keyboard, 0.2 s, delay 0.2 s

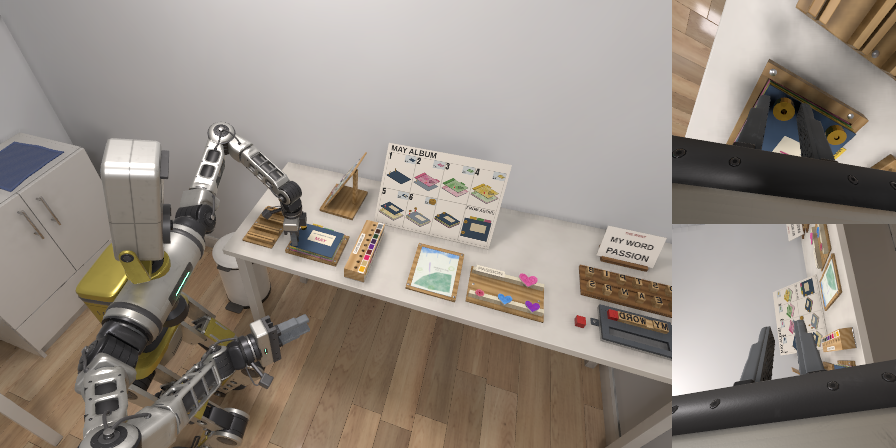R -93 848 515, 86 7 50, 0 99 -14, 23. L -160 1029 969, 0 100 0, 6 0 100, 31. Base. Camera 1079, -1 70 71, 100 2 0

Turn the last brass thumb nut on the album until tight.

L> r1 q25
